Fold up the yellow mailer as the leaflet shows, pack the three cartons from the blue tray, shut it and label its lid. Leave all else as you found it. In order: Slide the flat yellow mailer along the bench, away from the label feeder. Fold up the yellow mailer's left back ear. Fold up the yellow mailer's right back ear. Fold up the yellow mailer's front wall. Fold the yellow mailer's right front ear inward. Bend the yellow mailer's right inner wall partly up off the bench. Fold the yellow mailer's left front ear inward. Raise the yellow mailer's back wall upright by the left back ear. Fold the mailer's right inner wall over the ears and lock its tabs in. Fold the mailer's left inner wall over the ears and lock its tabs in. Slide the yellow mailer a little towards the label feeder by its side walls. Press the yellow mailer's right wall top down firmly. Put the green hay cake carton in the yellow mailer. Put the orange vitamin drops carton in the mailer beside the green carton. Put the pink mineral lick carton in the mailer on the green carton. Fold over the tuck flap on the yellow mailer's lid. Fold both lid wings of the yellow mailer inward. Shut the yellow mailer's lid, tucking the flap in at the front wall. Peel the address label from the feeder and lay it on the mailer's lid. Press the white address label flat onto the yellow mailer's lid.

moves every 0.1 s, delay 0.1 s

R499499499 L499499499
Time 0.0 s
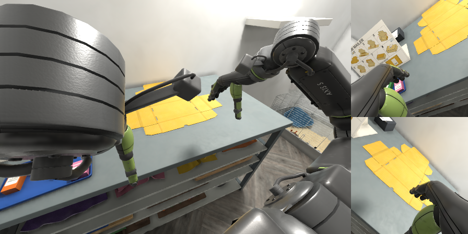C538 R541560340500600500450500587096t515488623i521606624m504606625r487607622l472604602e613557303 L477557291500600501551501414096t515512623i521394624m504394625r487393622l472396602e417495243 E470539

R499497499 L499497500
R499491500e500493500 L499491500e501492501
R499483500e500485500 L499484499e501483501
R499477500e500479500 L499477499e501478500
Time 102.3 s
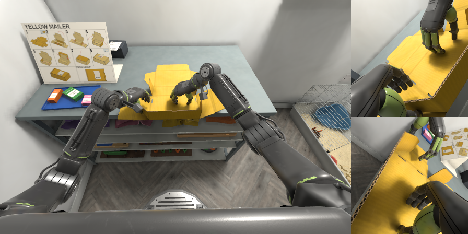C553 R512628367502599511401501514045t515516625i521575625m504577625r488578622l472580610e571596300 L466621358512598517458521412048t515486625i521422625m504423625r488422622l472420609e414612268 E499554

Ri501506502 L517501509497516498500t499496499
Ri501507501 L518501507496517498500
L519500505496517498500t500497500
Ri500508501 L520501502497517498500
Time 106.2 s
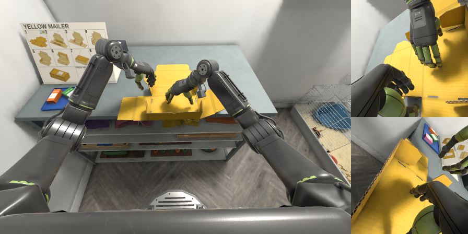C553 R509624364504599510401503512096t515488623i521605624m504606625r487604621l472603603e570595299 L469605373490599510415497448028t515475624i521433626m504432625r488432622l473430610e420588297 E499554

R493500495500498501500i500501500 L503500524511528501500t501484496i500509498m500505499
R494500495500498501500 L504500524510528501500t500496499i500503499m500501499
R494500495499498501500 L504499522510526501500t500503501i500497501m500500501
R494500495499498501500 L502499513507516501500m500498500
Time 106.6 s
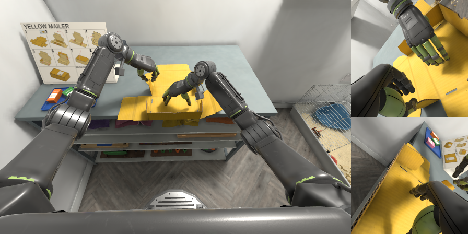C553 R506624362502600509400501509096t515488623i521605624m504606625r487607622l472604602e569595299 L471605385497596527401500488013t516465622i521439624m504435624r488433622l472431610e426581303 E499554

R495500495500498500500 Lm500499501
R497499495 Li500499500
R499499497
L500499499
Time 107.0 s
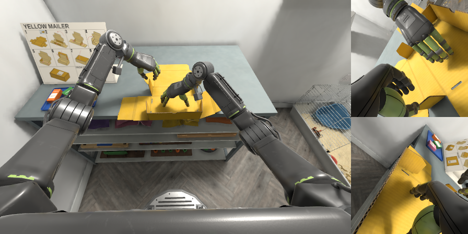C553 R504625360502600509400501506096t515488623i521606624m504606625r487607622l472604602e568596299 L471605387499595531400500497024t515472624i521434626m504433626r488433622l473431610e429577305 E499554

hold
hold
hold
R500498498 L501498498
R501497497 L500497498
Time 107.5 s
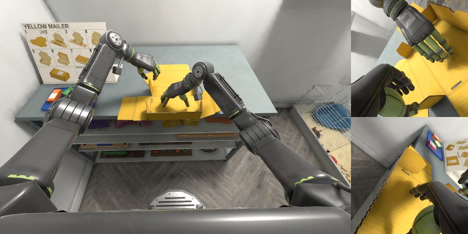C553 R504625360502600509400501506096t515488623i521606624m504606625r487607622l472604602e568596299 L471605387499595531400500497024t515472624i521434625m504433626r488433622l473431610e429577305 E499554

L500498498
hold
hold
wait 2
R501504499 L500508499
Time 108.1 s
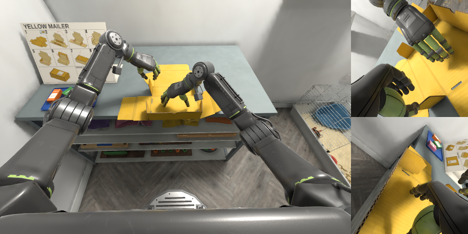C553 R504624360502600509400501506096t515488623i521606624m504606625r487607622l472604602e568596299 L471604387499595531400500497024t515472624i521434625m504433626r488433622l473431610e429577305 E499554

R501510500 L499517499
R501513500 L499521499
R501511500 L500520499
R502511499 L500520499
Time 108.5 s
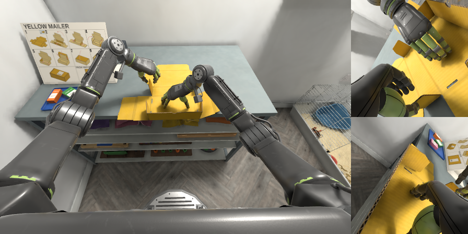C553 R505628360502600509400501507096t515488623i521606624m504606625r487607622l472604602e568597298 L471611387499595531400500497024t515472624i521434625m504433626r488433622l473431610e429580304 E499554

R503515499 L499519499
R502515499 L499511500
R502514499498500497500m499500502
hold
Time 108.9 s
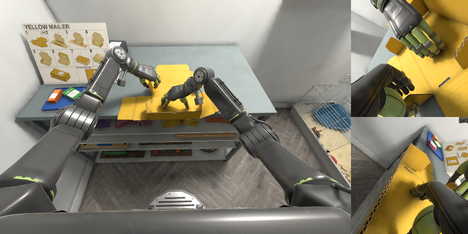C553 R504629361499599510400498506096t515487623i521606624m504606624r487607622l472604602e568598298 L470618388499595531400500497024t515472624i521434625m504433626r488433622l473431610e430582304 E499554

hold
Rm499501503
Rt499502501
L499500501
hold
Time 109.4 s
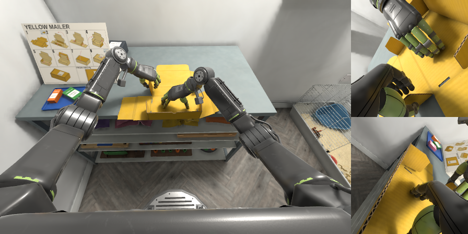C553 R504629362498599510400497506096t516487623i521606624m504606625r487607622l472604602e568598298 L470618388499595531400500497024t515472624i521434625m504433626r488433622l473431610e430582304 E499554

L500500501
L500500501
hold
Rm499502502 Lt500495500i500505500m500506500r500506500l500506500
R502517499t499502500
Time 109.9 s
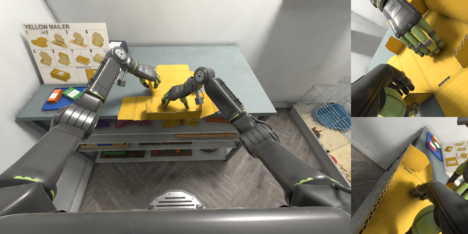C553 R504629362497599510400497506096t515487623i521606624m504606625r487607622l472604602e568598298 L470619388499595531400500497024t515472624i521434625m504433626r488433622l472431610e430582305 E499554

R502518499 Lt500495500i500505500m500506500r500506500l500506500
R502519499m498502501 Lt500496500i500505500m500506500r500506500l500506500
R502519499498500495500 Lt500496500i500505500m500506500r500506500l500506500
Rm498503501 Lt500496500i500506500m500506500r500506500l500506499
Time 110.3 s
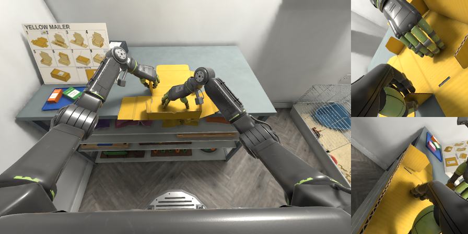C553 R504629362497599511400497506096t515487622i521606624m504606626r487607622l472604602e568598298 L470618389499595531400500497011t515467624i521440626m504441626r487441622l472439610e430582305 E499554

Rt499504501 Lt500495500i500506500m500506499r500506499l500506499
Rm498503501 Lt500495500i500506500m500505499r500505499l500505500
Rt499505501 Lt500495500i500505500
L499501502t500494498i500503499m500502499r500505500l500505500
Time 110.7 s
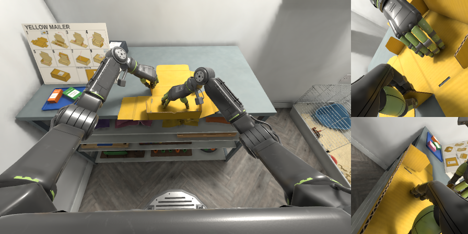C553 R504629362497599511400497506096t515487622i521606624m504606625r487607622l472604602e568598298 L470618389499595531400500497001t515463625i521447626m504447626r487447622l472446609e430582305 E499554

L499502502t502482493i499508496m500504498r500502499
Lt503472486i499513493m501507496r501504498
Lt504470485i499514493m501508496r501505498
Lt504470486i499515493m501509496r501505498
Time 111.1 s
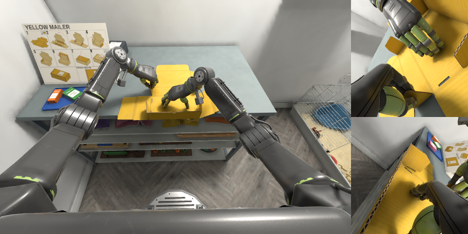C553 R504629362498599511400497506096t515488623i521606624m504607625r487607622l472604602e568598299 L470619389499595531400500497000t515461624i521448625m504448625r487448622l472450609e430582305 E499554

hold
hold
L500499496494500500500
L500497489487500500500
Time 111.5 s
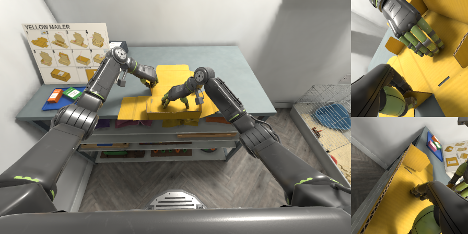C553 R504629362498599511400497506096t515488623i521606624m504607625r487607622l472604602e568598299 L470619389499595531400500497000t515461624i517449625m504448625r487449622l472451609e430582305 E499554

L500498485484500499500
L500500483485500499500
L500503480490500500500
L501505479496500500500
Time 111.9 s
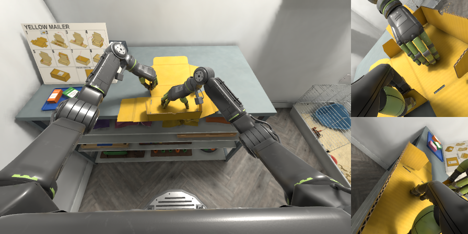C553 R504629361498599510400498505096t516488623i521606624m505609625r487607622l472604602e568598298 L470617383500599514400500498000t512461624i517449625m504449625r487449621l471450609e433578307 E499554

Rm497496502 L500507481504499500500t508470485i503516493r501503499l501502499
Rm497493502 L501509483510500500500
Rt496505500m497491502 L501512484513500500500
Rm498489502 L501515484514500500500
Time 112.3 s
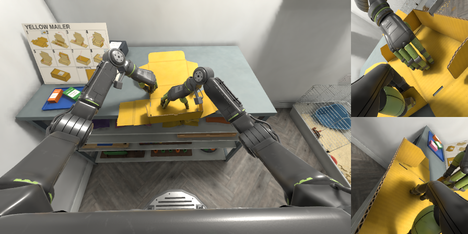C553 R504629362499599510400499505096t517487622i521606624m503614624r487607622l472604602e568598299 L471618377499597525400500497000t512460624i517448625m504449625r488450621l471450609e426587301 E499554

Rm499488503 L501517485513500501500
Rt496506501m500487503 L501520486513500501500
Rm501486504 L500524487513500501500
Rm502486504 L499526488511500501500
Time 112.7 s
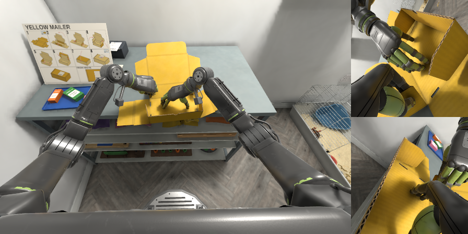C553 R504629362499599510400499506096t516487622i521607624m501611624r487607622l472604602e568598299 L471619373499587549400500497000t511460623i517448625m504449625r488450621l471450609e418598290 E499554

Ri500498501m502486504 L498525492505500500500t507471487l502502500
Rm503485503
hold
Rm504484503
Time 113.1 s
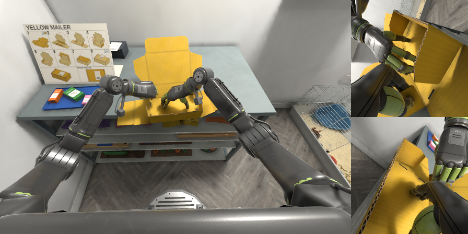C553 R504629363499599511400498506096t515487622i521606624m501610625r487607622l472604602e568598300 L471620372499581559400501498000t510460623i516447625m504448625r488449621l471449610e414603284 E499554

Rm504484503
Rm504483503
Rm505482503
Ri499500500
Rm505481503
Rm505480503
Rt496507502
Rm505479503
Rm505478502
Rt495507501
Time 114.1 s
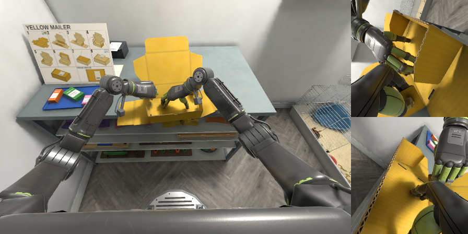C553 R504629363498599511400497507096t516486622i521605624m503609625r487607622l472604602e568598300 L471620372499581559400501498000t510460623i516447625m504448625r488449621l471449610e414603283 E499554

Rm504478502
hold
hold
Rm502483503
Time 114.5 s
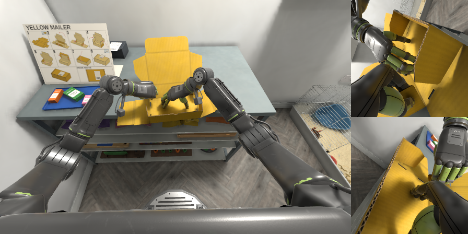C553 R504629363498599511400497507096t514488622i521605624m505603625r487607622l472604602e568598300 L471620372499581559400501498000t510460623i516447625m504448625r488449621l471449610e414603284 E499554

Rm502485503
Rm502486503
Rt498504500m502487503
Rm501488503
Rm501489503
Rt499504501m501490503
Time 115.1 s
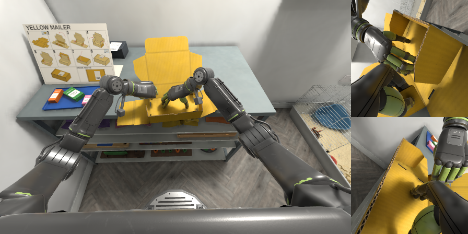C553 R504629363498599511400497506096t514489622i521605624m505602626r487607622l472604602e568598300 L471620372499581559400501498000t510460623i516447625m504448625r488449621l471449610e414603284 E499554

Rm501491503
hold
Rt500504502m501492503
Rt500504501m500493502
Rt501504501m500494502
Rt501503500m500495502
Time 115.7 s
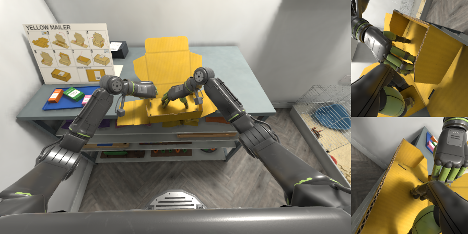C553 R504629363497599511400497506096t513489623i521605624m505602626r487607622l472604602e568598300 L471620372499581559400501498000t510460623i516447625m504448625r488449621l471449610e414603284 E499554

Rm500496502
Rt502503500m500497502
Rt502503501m500497502 L497520500496499501500
Rm500498502 L495520498495496501500
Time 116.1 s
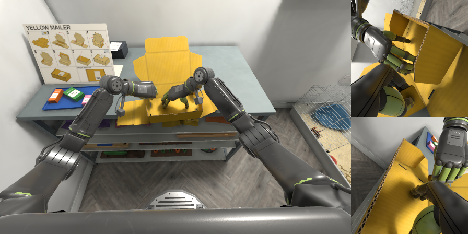C553 R504629363498599511400497506096t514490622i521605624m505603626r487607622l472604602e568598300 L471620372499581559400501497000t510460623i516447625m504448625r488449621l471449610e414603284 E499554

Rt503503501 L493521497494493500500
Rm500499502 L493522496494493500500
Rm500500502 L493522495495494500500
Rt503503501m499500501 L494523495
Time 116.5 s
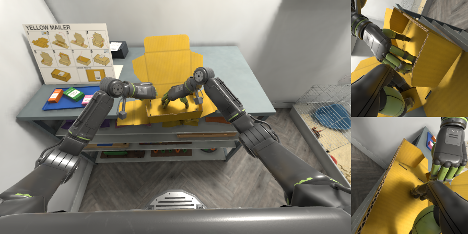C553 R504629363498599511400497506096t514490623i521605624m505603626r487607622l472604602e568598300 L470621370495581558400501490000t509460623i516447625m504448625r488449622l471449610e414605282 E499554

Rt504503501m499501501 L495522496
L496520499
Rt504502501m499502501
L496516502496499501500
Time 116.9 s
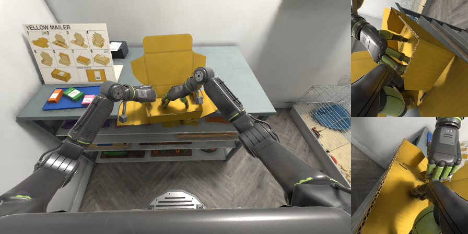C553 R504629363498599511400498505096t514491623i521605624m505604626r487607622l472604602e568598300 L470623368494582557401501488000t510460623i517448625m504448625r488449622l472449610e413606279 E499554

Rt505502501m499502501
Rm499503501
hold
Rm499504501
Rt505501500 L496516505496501500500
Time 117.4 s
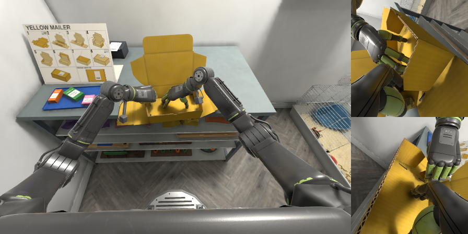C553 R504629363498599511400498505096t514491623i521605624m505604625r487607622l472604602e568598300 L470624368493582557401501488000t510460623i517448625m504448625r488449622l472449610e413606279 E499554

Rm498505501 L496517507496503500500
Rt506501500 L496518510497504501500
Rt506500500m498505501 L496519512497504501500
L496519513498504501500
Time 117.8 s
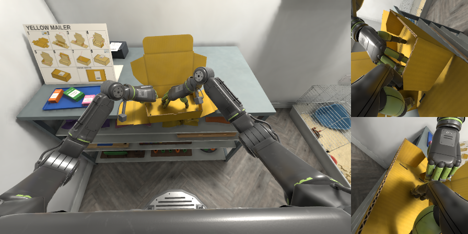C553 R504629363499599511400498505096t514492623i521605624m503605626r487607622l472604602e567598300 L471624369496582557400501493000t511459623i516447625m504448625r488450621l472450610e413605281 E499554

Rt505500500m502504500 L496517513499504501500
Rm502502500
Ri501500500 L495513504
Ri501500500m503498501 L496513502
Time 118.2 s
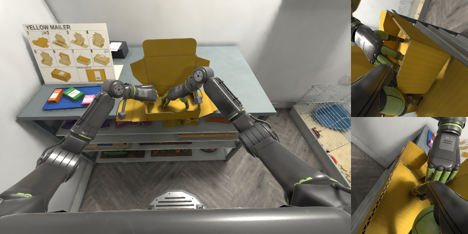C553 R504629363500599511400499506096t517490623i520606624m500611625r487607622l472604602e568598300 L471626371499582557400500498000t513457623i516445626m504448626r488451621l473451609e415604282 E499554

Rt503502501m504497502
Ri502501500m504496502
Rt502502501m505495502
Rm505495502
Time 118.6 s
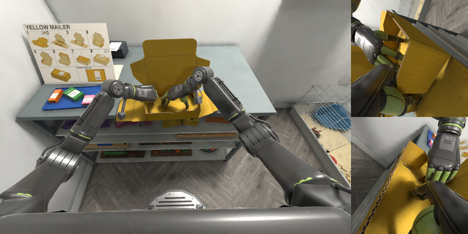C553 R504629363500599511400499506096t517489623i520605624m501610625r487607622l472604602e568598300 L471626371499582557400500498000t513457623i516445626m504448626r488451621l473451609e414604282 E499554

Rm506494502
R502509497t499519503i500489501m503484501r500488500l500491504
R500492496497498498500t498519502
R498474496498497498500i500485501r500489500
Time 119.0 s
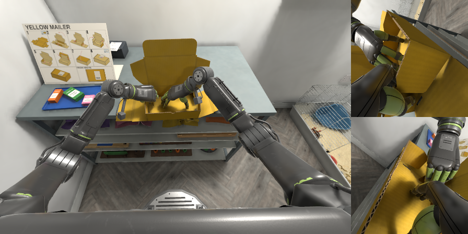C553 R504629362500599511400499507096t517491623i521605625m502610625r487604622l472602603e568598299 L471626371500582557400501498000t513457623i516445626m504448626r488451621l473451609e414604282 E499554

R496460499t499509500i500488500m500488500r500489500l500493503 L497512501498499501500
R495457498t499509500i500488500m500488500r500489500l500487503
R496457496500502501500t500508500i500488500m500488500r500489500
R498465492501510503500t500502500i500495500m500489500r500490500
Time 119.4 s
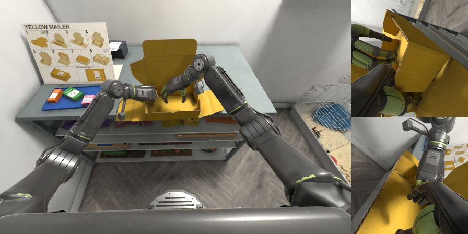C553 R503615360501600509400501504062t515510625i521586625m504589626r488588622l472590608e567592303 L471626370499582558400501498000t513457623i516445626m504448626r488451621l473451609e414604281 E499554

R502479487501520505500t500501500i500495500m500495500r500495500l500495500
R505489484501525507500t500501500i500497500m500495500r500496500
R506492484502527508500
R505492484502527507500t500500499i500499500m500499500
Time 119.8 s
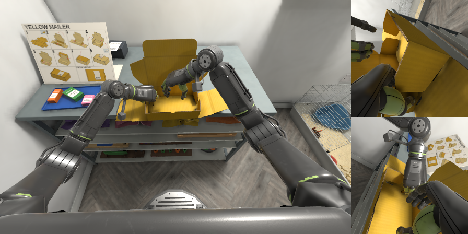C553 R503604356498599511403495525051t515514625i521579625m504579626r488580622l472581609e572595299 L471626370499582558400501498000t513457623i516445626m504448626r488451621l473451609e414604281 E499554

R504492484501527507500t501511498i500494499m500496499
R504496484501527508500t500501500i500499500m499500500
R504502483502527508500i500501500
R504508483502526507500m500502500
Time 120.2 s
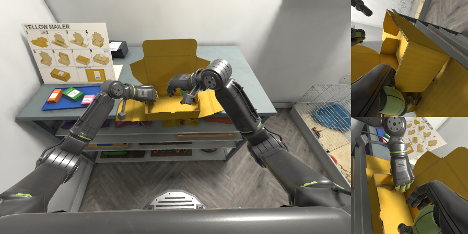C553 R505601348491598517426482565039t516521624i521574625m504576625r488578622l472580609e575604291 L471626370499582558400501498000t513457623i516445626m504448626r488451621l473451609e414604281 E499554

R503511484502526507500
R503517489502521506500
R501528497502512504500
R500530505
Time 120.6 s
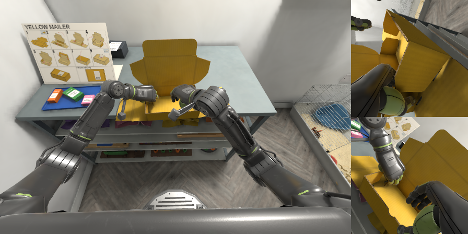C553 R507606341489596524457473586046t515516625i521577625m504578625r488578622l472580609e573614280 L471626370499582558400501498000t512457623i516445626m504448626r488451621l473451609e414604281 E499554

R500521510
R499509512
R499502513
R499497513
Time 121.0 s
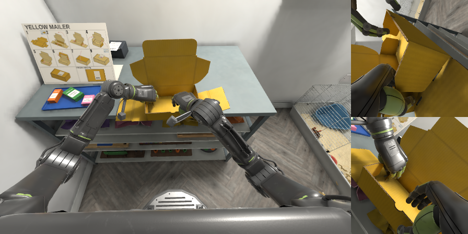C553 R507615344489596526461472588046t515516625i521577625m504578625r488578622l472580609e574617275 L471626370499582558400500498000t512457623i516445626m504448626r488451621l473451609e414604281 E499554

R499496513
R499497510
R499498506t500501499
R500500499
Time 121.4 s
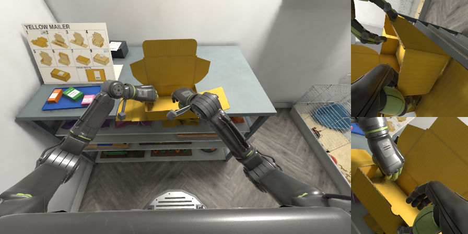C553 R507614349489596526461472588047t515515625i521577625m504578625r488578622l472580609e573615278 L471626370499582558400501498000t512457623i516445626m504448626r488451621l473451609e414604281 E499554

R500502493t499502499
R501503489
R501503489
R501502491
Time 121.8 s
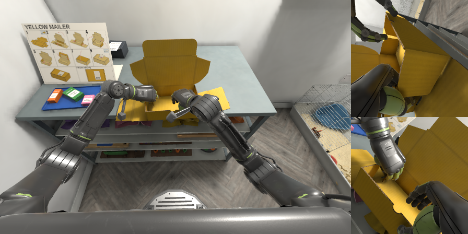C553 R507614346488596526461472588046t515517624i521577625m504578625r488578622l472580609e574616276 L471626370499582558400501498000t512457623i516445626m504448626r488451621l473451609e414604281 E499554

hold
hold
hold
hold
hold
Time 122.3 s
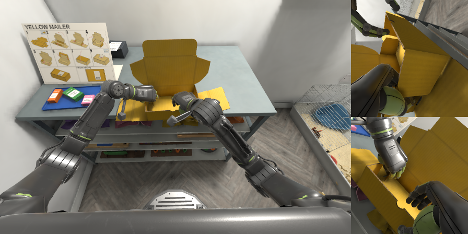C553 R507615344489596526461472588046t515517624i521577625m504578625r488578622l472580609e574617275 L471626370499582558400501498000t512457623i516445626m504448626r488451621l473451609e414604281 E499554

R499501503
R499502503
hold
hold
R500482498t500502500i500498500m500498500r500498500l500498500
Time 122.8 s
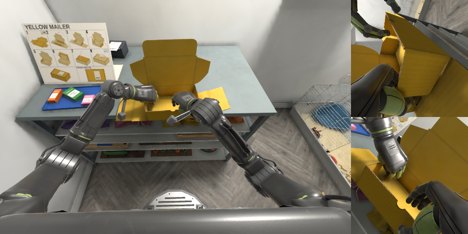C553 R507615344489596526461472588046t514517624i521577625m504578625r488578622l472580609e574617275 L471626370499582558400501498000t512457623i516445626m504448626r488451621l473451609e414604281 E499554

R502463495t501504500m500499500
R506458495501497499500t501500500i500499500m499500500
R511462497502493498500t501506500i500496500m500498500
R524476503505485496500t500499500i500499500m500499500
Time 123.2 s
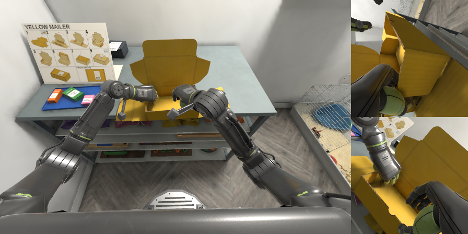C553 R508602343488596526459471586042t515519624i521576625m504577625r488577622l472578609e573613281 L471626370499582558400501498000t512457623i516445626m504448626r488450621l473451609e414604281 E499554

R535491507509477494500
R541498509510474494500
R540499509510474494500i500501500e550484482
R540498510510473494500e544482483
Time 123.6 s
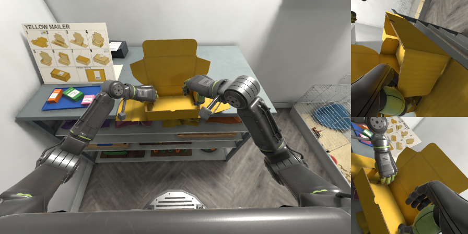C553 R521596345487593534433467566041t515519624i521575625m504575625r488576622l472578609e591607280 L471626370499582558400500498000t512457623i516445626m504448626r488451621l473451609e414604281 E499554

R540499510510474494500e538481484
R543503510509479496500e531484482
R545509509508485499500e524491478
R546517508506496504500e517501470
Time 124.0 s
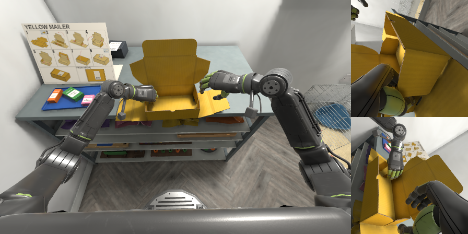C553 R540595349480589542412465532042t515518624i521575625m504575625r488576622l472578609e608599272 L471626370499582558400500498000t512457623i516445626m504448626r488451621l473451609e414604281 E499554

R545524507503506508500e511508464
R544527507502511509500e505512464
R544528507501513509500e500513467
R544529507501513510500
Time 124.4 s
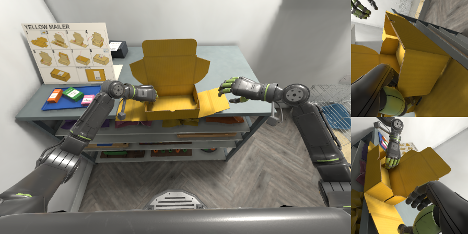C553 R560603352473583549417454532042t515518624i521575625m504575625r488576622l472578609e613601257 L471626371499582558400500498000t512457623i516445626m504448626r488451621l473451609e414604281 E499554

R541527507501512509500
R524517504500508505500
R507505502
hold
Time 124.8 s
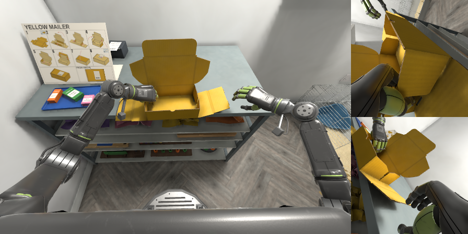C553 R577614355471579555430444544042t515518624i521575625m504575625r488576622l472578609e611606248 L470626371499582558400500498000t512457623i516445626m504448626r488451621l473451609e414604281 E499554

hold
hold
R498499501
R497499501
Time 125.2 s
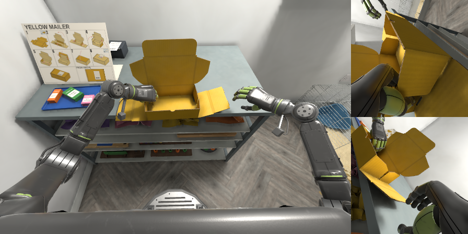C553 R577614355472579555430444545042t515518624i521575625m504575625r488576622l472578609e611606248 L470626371499582558400500498000t512457623i516445626m504448626r488451621l473451609e414604281 E499554

R497499501
hold
hold
R498515499501505499500
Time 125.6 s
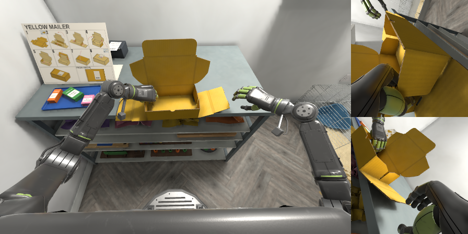C553 R577614354472579555430444545042t515518624i521575625m504575625r488576622l472578609e611606248 L470626371499582558400500498000t512457623i516445626m504448626r488451621l473451609e414604281 E499554

R496529497502510497500
R490528496501510497500
R485517497501507497500
R480502500501501498500
